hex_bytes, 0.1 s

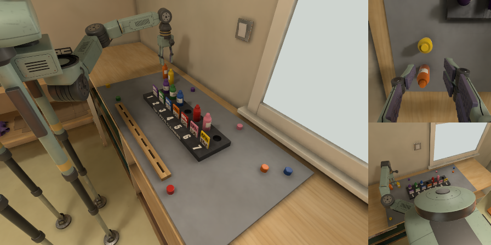R -101 445 1137, 0 100 -1, -84 0 -54, 52. Base. Camera 606, 1 64 77, 100 -2 0

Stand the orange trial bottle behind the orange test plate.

7317C281D800800800901800800800
